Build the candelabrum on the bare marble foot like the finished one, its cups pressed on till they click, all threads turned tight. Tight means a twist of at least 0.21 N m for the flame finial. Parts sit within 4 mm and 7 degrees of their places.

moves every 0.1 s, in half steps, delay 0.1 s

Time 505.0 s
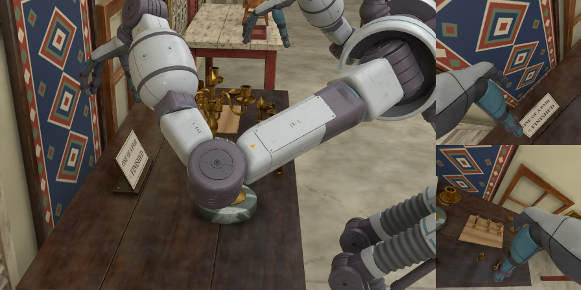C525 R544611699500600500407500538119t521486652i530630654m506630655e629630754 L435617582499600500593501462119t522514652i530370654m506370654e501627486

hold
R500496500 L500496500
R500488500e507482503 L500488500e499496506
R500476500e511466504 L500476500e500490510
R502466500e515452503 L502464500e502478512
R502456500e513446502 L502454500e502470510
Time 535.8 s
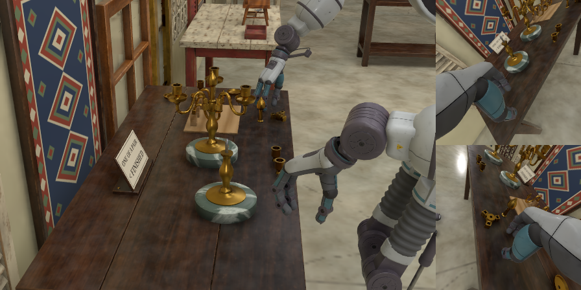C525 R552676722500600500431500428046t521536653i530603655m505604655e645542756 L550650494500600500580500440050t521477653i530407655m506406654e673588435

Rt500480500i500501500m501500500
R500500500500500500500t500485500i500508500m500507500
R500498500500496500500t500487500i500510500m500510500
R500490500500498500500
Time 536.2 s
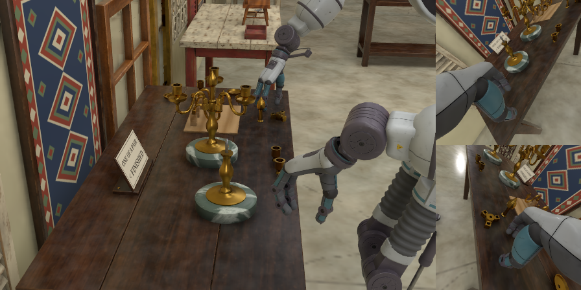C525 R552676722500600500430500428069t521513654i530604655m506603655e645542756 L550650494500600500580500440050t521477653i530407655m506406654e673588435

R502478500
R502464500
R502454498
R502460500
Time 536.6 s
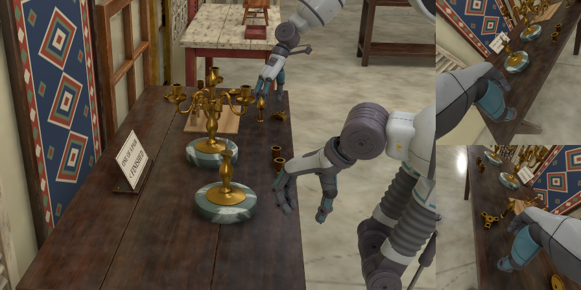C525 R552672722500600500431500428081t521507653i530609655m506609655e648541756 L549650494500600500580500440050t521477653i530407655m506406654e673588435

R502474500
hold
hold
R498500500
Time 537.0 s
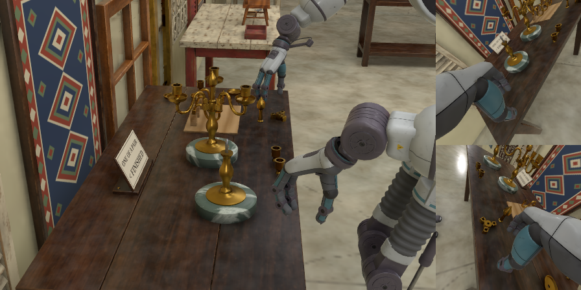C525 R553666722500600500431500428082t521507653i530609655m506609655e652540756 L550650494500600500580500440050t521477653i530407655m506406654e673588435

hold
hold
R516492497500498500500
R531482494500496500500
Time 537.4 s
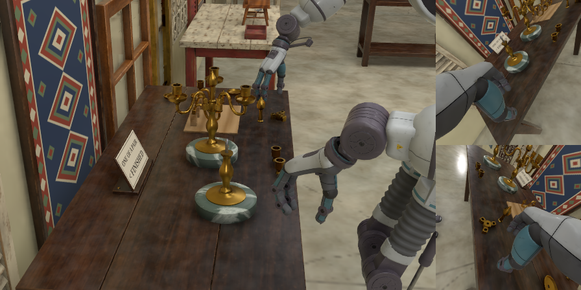C525 R552666722500600500431500428082t521507653i530609655m506609655e652540756 L550650494500600500580500440050t521477653i530407655m506406654e673588435

R556468485500490500500
R570462470500486500500
R558474444500484500500
R530496423500484500500
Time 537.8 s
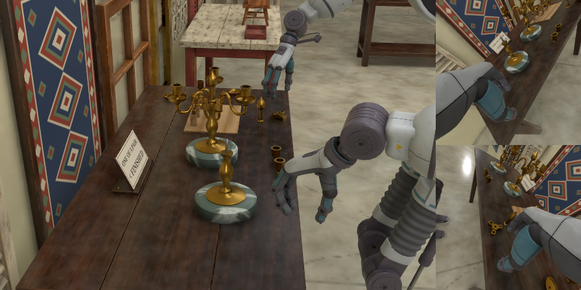C525 R564660718500600500436500423082t521507653i530609655m506609655e665537754 L550650494500600500580500440050t521477653i530407655m506406654e673588435

R493522420500484498500
R469534433500486498500
R462532452498488500500
R474522472
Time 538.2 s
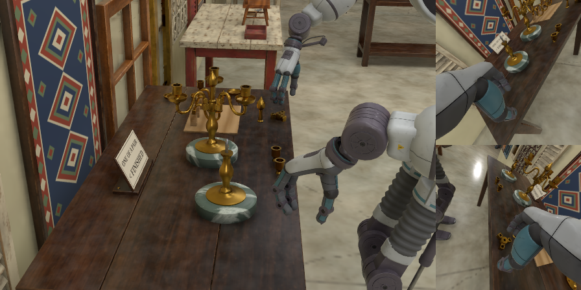C525 R562664703500600501444501417082t521507653i530609655m506609655e654540756 L549650494500600500580500440050t521477653i530407655m506406654e673588435

R489510488
R497502496500498500500
hold
R498500500500500500500
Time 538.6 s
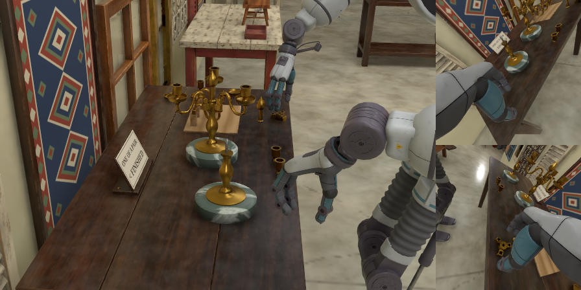C525 R560666701500600500446500416082t521507653i530609655m506609655e651540756 L550650494500600500580500440050t521477653i530407655m506406654e673588435

hold
hold
R502510502t500503500i500497500m500496500
R504522501t500505500i500495500m500495500
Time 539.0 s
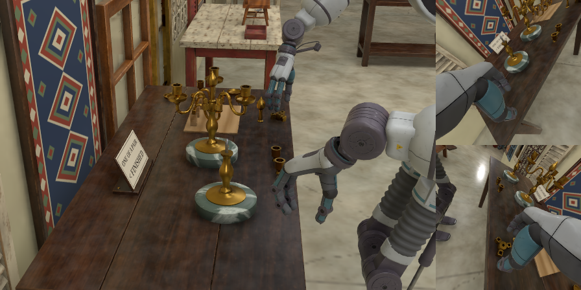C525 R559666701500600500446500416082t521507653i530609655m506609655e651540756 L549650494500600500580500440050t521477653i530407655m506406654e673588435

R502538502500498500500m500495500
R502546500t500504500i500495500m500495500
R500540500500498500500t500504500i500495500m500495500
R500528500i500495500m500495500
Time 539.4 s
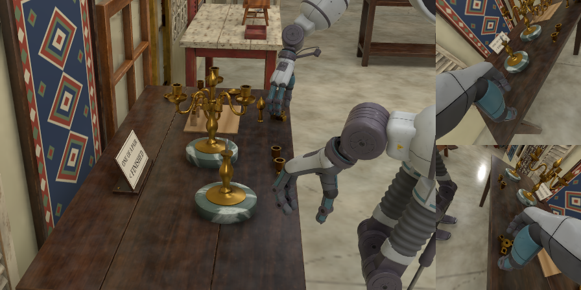C525 R560672701500600500447500415072t521511653i530604655m506603655e647542756 L550650494500600500580500440050t521477653i530407655m506406654e673588435

Rt500504500i500495500m500495500
Rt500504500i500495500m500494500
R502500500t500504500i500495500m500494500
Rt500504500i500495500m500494500
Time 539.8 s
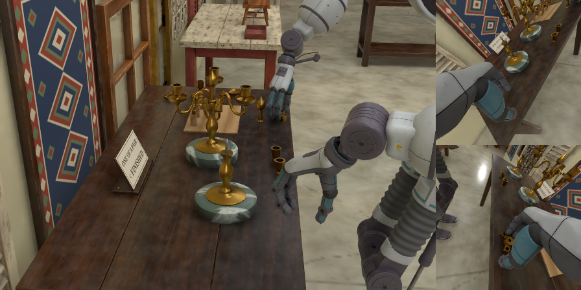C525 R560676701500600500447500415059t522516653i530596655m506596655e644543756 L550650494500600500580500440050t521477653i530407655m506406654e673588435

Rt500504500i500495500m500494500
Rt500504500i500495500m500494500
Rt500505500i500495500m500494500
Rt500505500i500495500m500494500
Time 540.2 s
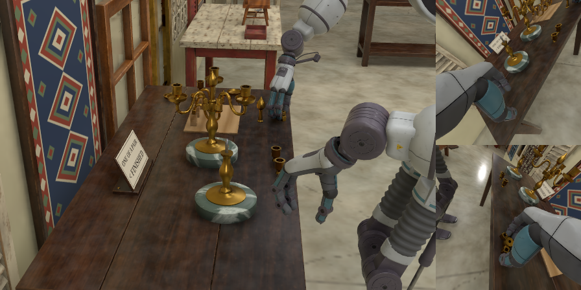C525 R560676701500600500447500415049t522521653i530591655m506589655e644543756 L550650494500600500580500440050t521477653i530407655m506406654e673588435

Rt500501500i500499500m500499500
Rt500510499i500494499m500497499
Rt501520496i500489497m500494497
Rt502527494i500484496m500491497
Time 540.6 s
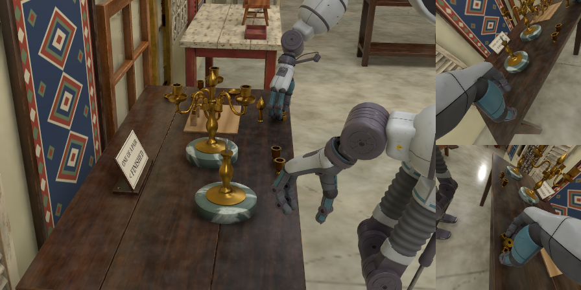C525 R560676701500600500447500415045t522522654i530588655m506587655e644543756 L550650494500600500580500440050t521477653i530407655m506406654e673588435

Rm500491497
Rt502527494i500483496m500489497
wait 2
R503482495500496500500
R507462484500492500500
R518444456500482500500
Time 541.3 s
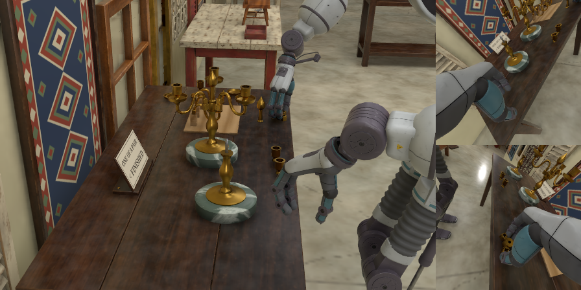C525 R560675701500600500448500415043t522524653i530587654m506587655e645543756 L550650494500600500580500440050t521477653i530407655m506406654e673588435

R531438427500474500500
R535438406500470500500
R534442400500470500500
R529446395500470498500
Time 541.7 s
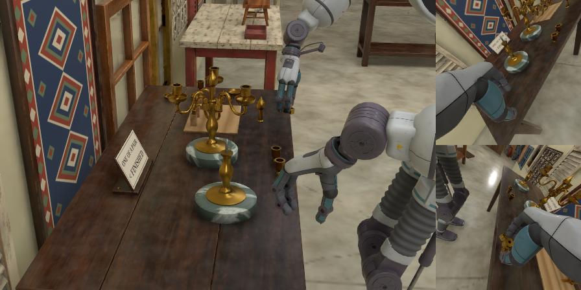C525 R566663686499600501464500407043t522524653i530587654m506587655e649541756 L550650494500600500580500440050t521477653i530407655m506406654e673588435

R522446394500472498500
R518448391498474498500e453504501
R514450391498476500500e441504499
R507450391498476500500e424506496
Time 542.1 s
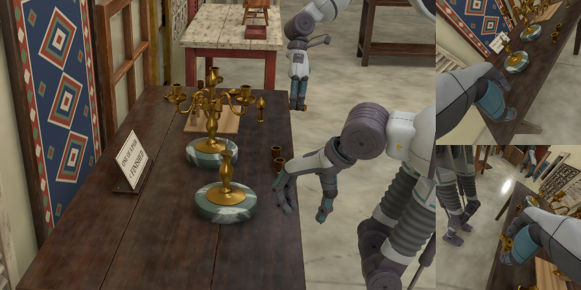C525 R571652664500600501483501402043t522524653i530587654m506587655e641542756 L550650494500600500580500440050t521477653i530407655m506406654e673588435

R505450389500478498500e409510493
R497448389498482498500e400510489
R491450390498486498500e389508483
R485452391498490500500e381508474
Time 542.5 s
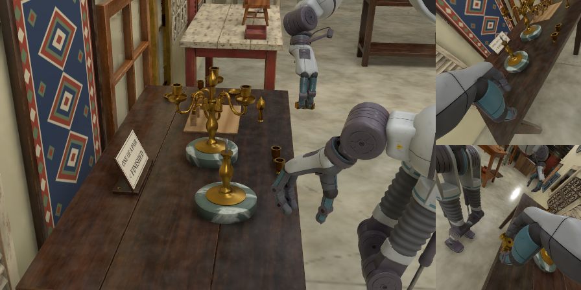C525 R571644645500600501495501400043t522524653i530587654m506587655e627543755 L550650494500600500580500440050t521477653i530407655m506406654e673588435

R479452392500492500500e373506465
R473452391498494500500e372506458
R467452392e372502449
R461456395498500500500e373502443
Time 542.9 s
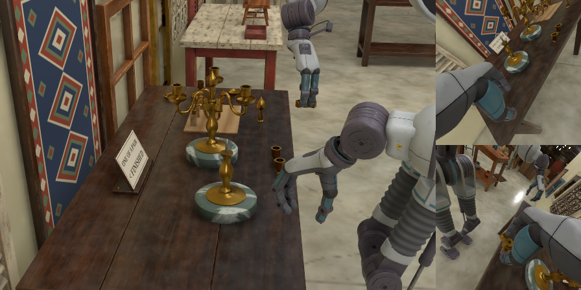C525 R567634624500600501502501400043t522524653i530587654m506587655e602544749 L549650494500600500580500440050t521477653i530407655m506406654e673588435

R454454397498504500500e380498436
R446458400498506500500e387498432
R441458404498510500500e397496428
R435462407498514500500e404496427
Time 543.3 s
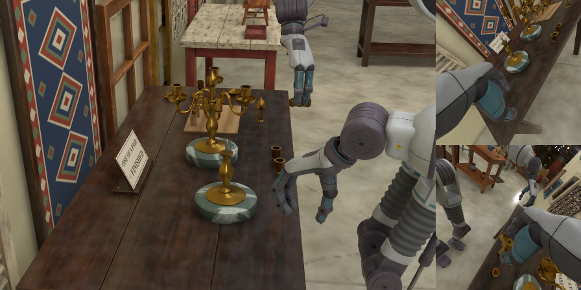C525 R559625603501600501500501400043t522524653i530587654m506587655e577544736 L549650494500600500580500440050t521477653i530407655m506406654e673588435

R430464410498516502500e413496427
R422466413498518502500e423496427
R417470418498522502500e431498428
R412472423498526502500e437498429
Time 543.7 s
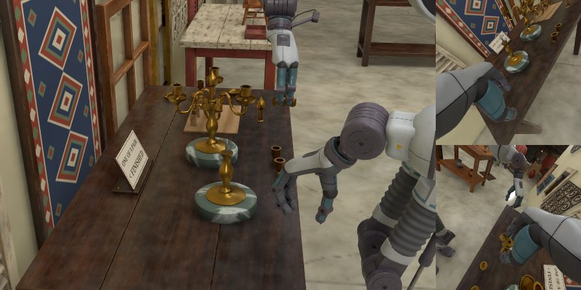C525 R543617582501600500488501401043t522524653i530587654m506587655e555542717 L550650494500600500580500440050t521477653i530407655m506406654e673588435

R409480428500526502500e442500430
R401484432500528502500e448504431
R396490437498530502500e455506433
R393502441498532502500e459512437
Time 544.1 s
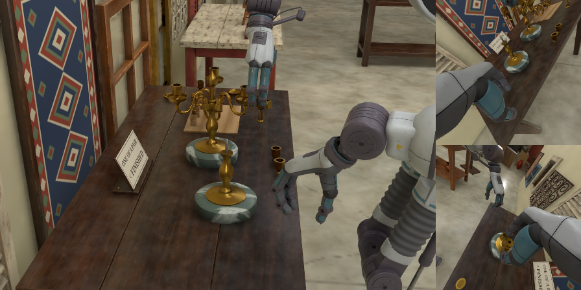C525 R524613568501600501470501405043t522524653i530587654m506587655e543542703 L549650494500600500580500440050t521477653i530407655m506406654e673588435

R394514449498534502500e464520438
R403530460500532502500e471530445
R419546471498530502500e481540455
R448550484498524502500
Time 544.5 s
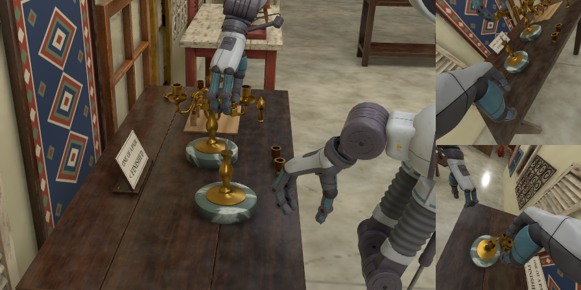C525 R505617557502600500450501413043t522524653i530587654m506587655e537547691 L550650494500600500580500440050t521477653i530407655m506406654e673588435

R475540497499516504500
R493524503501508504500
R499510504
hold
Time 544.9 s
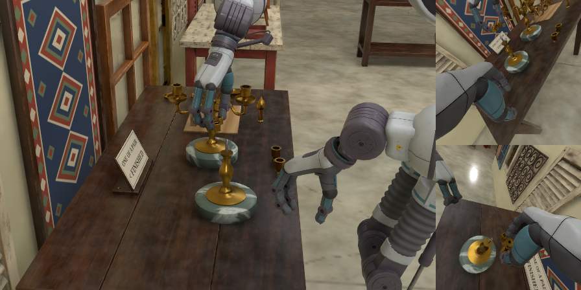C525 R500623556501600500442500419043t522524653i530587654m506587655e537552689 L550650494500600500580500440050t521477653i530407655m506406654e673588435

hold
hold
R513500491500496500500
R524502479500494502500
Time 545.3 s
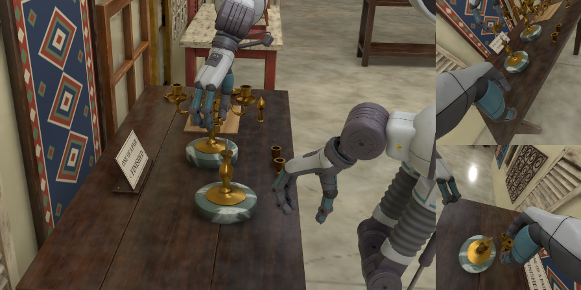C525 R500624556500600500442500419043t522524653i530587654m506587655e537552689 L550650494500600500580500440050t521477653i530407655m506406654e673588435

R538504466500492502500
R539506462502492502500
R533510469e489504476
R519512482500496500500
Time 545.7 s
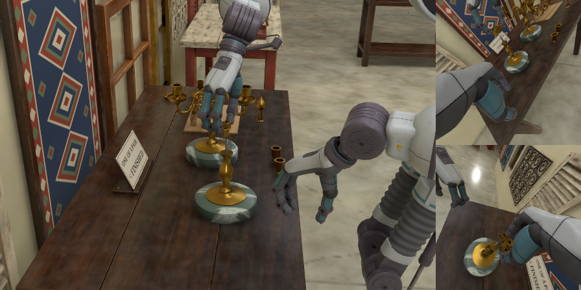C525 R507625550499600501446500416043t522524653i530587654m506587655e535554684 L550650494500600500580500440050t521477653i530407655m506406654e673588435

R507508495
hold
hold
hold
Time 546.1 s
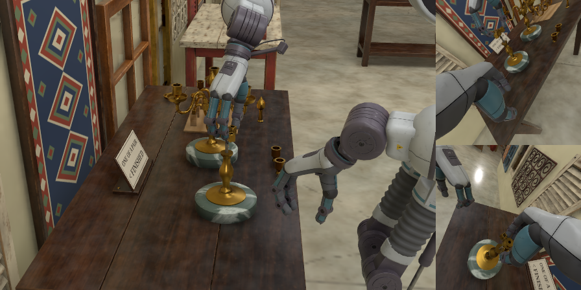C525 R508626548499600500447500415043t522524653i530587654m506587655e535554683 L549650494500600500580500440050t521477653i530407655m506406654e673588435

hold
hold
R500502500
R502504500
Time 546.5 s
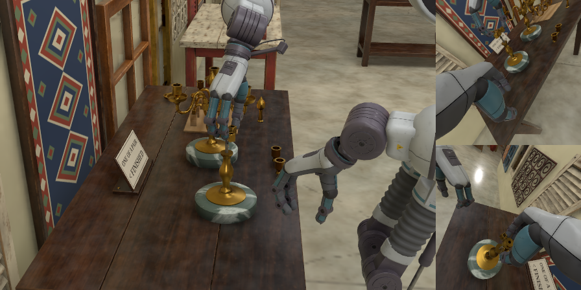C525 R508626548499600500447500415043t522524653i530587654m506587655e535555683 L550650494500600500580500440050t521477653i530407655m506406654e673588435

R502506500
R502508500
R500510500
R500510500
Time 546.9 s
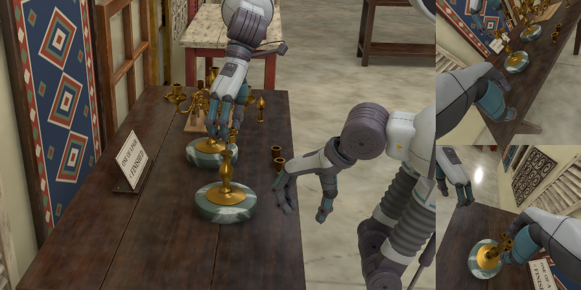C525 R508627548499600500447500415043t522524653i530587654m506587655e535555683 L550650494500600500580500440050t521477653i530407655m506406654e673588435

R500508500
R500510500
R500510500
R500510500
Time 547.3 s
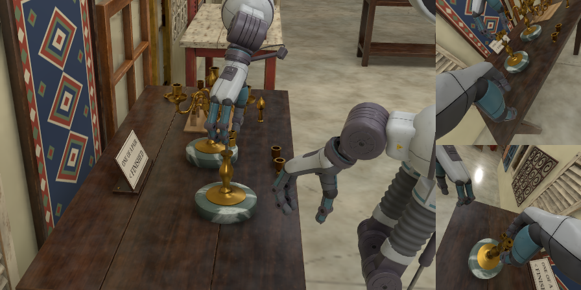C525 R508630548499600501447500415043t522524653i530587654m506587655e535557683 L550650494500600500580500440050t521477653i530407655m506406654e673588435

R500510500
R500510500
R500510500
R500508500
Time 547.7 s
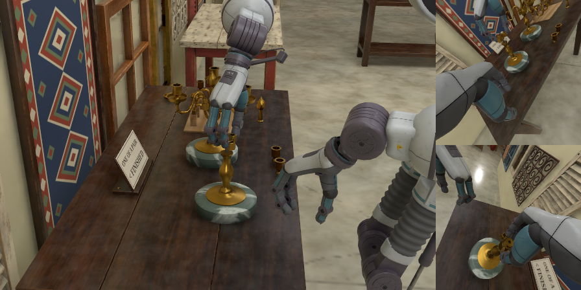C525 R508632548499600501447500415043t522524653i530587654m506587655e535559683 L550650494500600500580500440050t521477653i530407655m506406654e673588435

R500510500
R500510500
R500510500
R500510500
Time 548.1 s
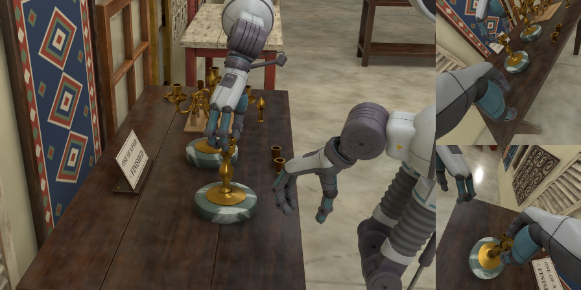C525 R508635548499600500447500415043t522524653i530587654m506587655e536560683 L550650494500600500580500440050t521477653i530407655m506406654e673588435

R500510500
R500510500
hold
hold
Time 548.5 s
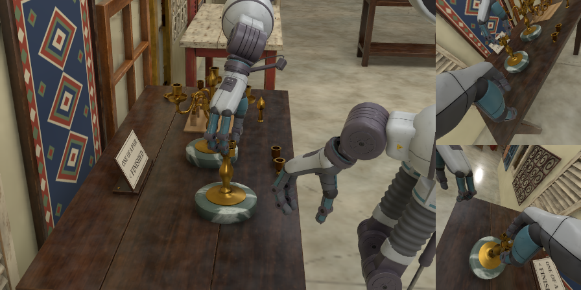C525 R508636548499600500447500415042t522524653i530587654m506587655e536562683 L550650494500600500580500440050t521477653i530407655m506406654e673588435

hold
R502504500t501514498i500492499m500494499 L492504514503500504500t500496500i500504500m500503500
R502504500500502500500t501500500i500500501m500499500 L484510532505500507500t500493500i500507500m500507500
R500504500500500498500t500499500i500501500m500501500 L471520559509500513500t500490500i500510500m500510500
R500502500500498498500 L458526577511500516500t500489500i500511500m500511500
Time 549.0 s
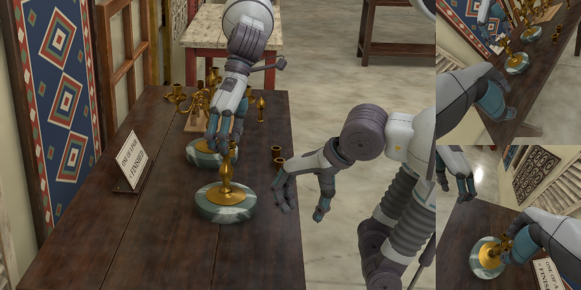C525 R508636548499600500447500415044t521523653i530588655m506587655e536562683 L548651497498600502580502440044t521474653i530410655m506409654e673590436

R500484502t500500499i500501499m500501500e496480501 L452530589514500520500t500489500i500511500m500511500
R501460504t500499500m500501500 L452530591516500521500t500491500i500505500m500505500
R503428514t500496500i500505500m500505500 L453532593516502521500t500497500i500505500m500505500e483584560
R508412529t500493500i500509500m500511499 L454534590514502522500t500501500i500501500m500501500
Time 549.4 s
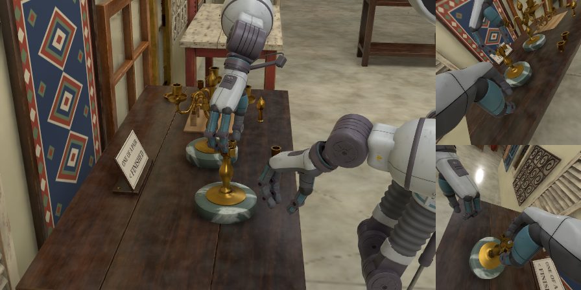C525 R508632549500600500447500415048t521521653i530589654m506589655e535557684 L538657516485598512579519441018t521461653i530422655m506422654e667607446

R512408553t500492500i500511500m500512499 L453536584514500520500t501492497i500508498m500504499
R515420577t500496500i500508500e529440574 L457538573514500518500t500499500i500501500m500501500
R518434592t500499500e541444588 L465534552511500514500t500494499i500504499m500502500
R521442600t500501500e551450594 L477524531508500509500t501487496i500508497m500504498
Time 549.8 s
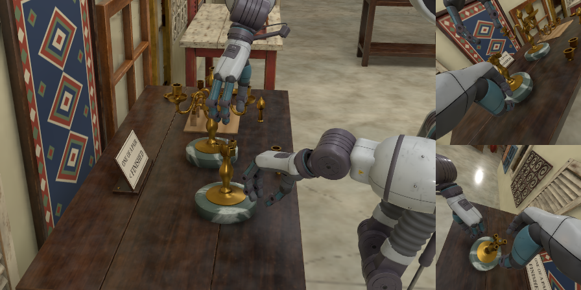C525 R511616558499600500447500415066t521514653i530600654m506600654e538548693 L529663530474595519575532443010t522457652i530428654m506425654e664618455

R524454605e561460596 L490512512t500502500i500498500m499500500
R525462607e570466597 L496506503500500502500t499505502m500499501
R526470611e579472595 Lt499509503
R524476612e587476593
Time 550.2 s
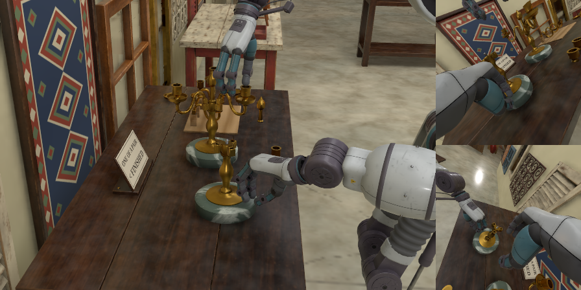C525 R516605581499600500448499415066t521514653i530601654m506601654e554538717 L526666534470593522574537444011t521457653i530426654m506425654e662622458

R524486614e593482590
R524494615e600486585
R526502615e605492581
R526506615e610496574 L500498500
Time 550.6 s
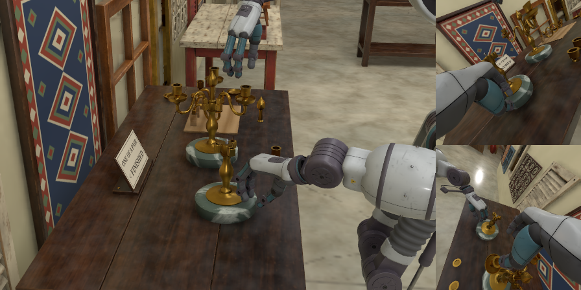C525 R520603600499600500448499415066t521515653i530601654m506601654e569536731 L526667534470593522574537444013t521459653i530425654m506425655e662621458

R526514613e611500566
R526520611e611504560
R523526610e612506552
R523534610e610506544
